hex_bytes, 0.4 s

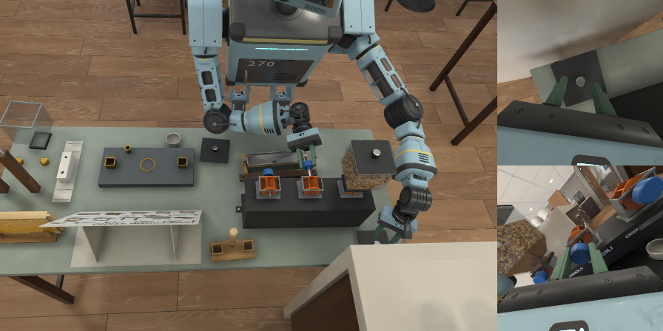R 284 1014 611, 6 1 -100, -87 49 -4, 32. L 557 1138 400, -14 95 -29, -89 0 45, 47. Base. Camera 1210, 7 86 51, 100 -8 0

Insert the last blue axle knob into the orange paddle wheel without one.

801806916800800800FFF800800800800800800934800800800
